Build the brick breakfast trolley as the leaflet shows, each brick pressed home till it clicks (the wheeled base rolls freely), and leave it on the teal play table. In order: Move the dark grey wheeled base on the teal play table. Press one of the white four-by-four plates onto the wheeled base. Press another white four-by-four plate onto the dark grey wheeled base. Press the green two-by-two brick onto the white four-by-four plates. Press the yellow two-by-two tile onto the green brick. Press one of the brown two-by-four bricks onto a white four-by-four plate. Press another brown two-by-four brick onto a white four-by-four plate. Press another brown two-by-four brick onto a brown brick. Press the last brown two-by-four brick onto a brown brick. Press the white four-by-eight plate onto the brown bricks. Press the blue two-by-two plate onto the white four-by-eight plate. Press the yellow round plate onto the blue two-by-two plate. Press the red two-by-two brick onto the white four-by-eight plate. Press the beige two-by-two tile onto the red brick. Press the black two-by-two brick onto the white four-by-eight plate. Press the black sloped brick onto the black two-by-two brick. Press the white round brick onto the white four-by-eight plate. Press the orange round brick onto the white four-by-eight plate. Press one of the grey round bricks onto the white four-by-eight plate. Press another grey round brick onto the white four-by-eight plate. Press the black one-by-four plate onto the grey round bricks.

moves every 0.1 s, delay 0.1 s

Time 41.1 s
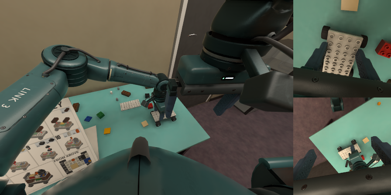C546 R527549284500600500400500495110e599512298 L516615329501600501465499594057e450530310 E497546

L497515499495501499500
L497515499495500499500
hold
hold
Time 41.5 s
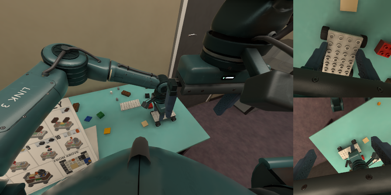C546 R527549284500600500400500495110e599512298 L515616330501600500465500594057e449531310 E497546

hold
hold
hold
L498510499498500500500
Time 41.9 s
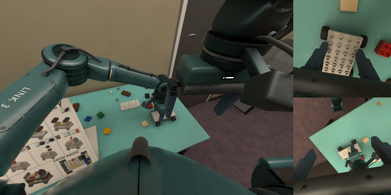C546 R527549284500600500400500495110e599512298 L515616330501600500466500594057e449531310 E497546

L497505499500500501500
L498502499
L499500500500500501510
L500500500500500501505
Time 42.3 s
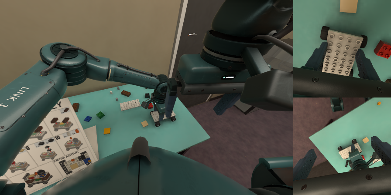C546 R527549284500600500400500495110e599512297 L515615329500600500466500594057e449531309 E497546

L500500500
hold
hold
hold
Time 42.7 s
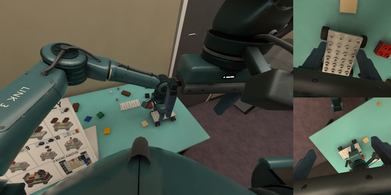C546 R527549284500600500400500495110e599512297 L515615329499600500466499594062e449531309 E497546

L500493500
L498486500500501500500
L486484501500506499500e483486499
L472486502501511498485
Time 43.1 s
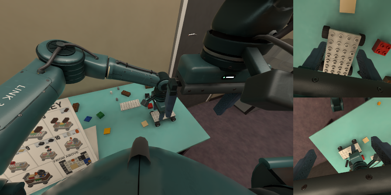C546 R527549284500600500400500495110e599512297 L513611329500600500469500595062e446528309 E497546

L458492504501515497500
L450499504500517497500
L447502503500518496500e446499491
L447502503500518497500e447499487
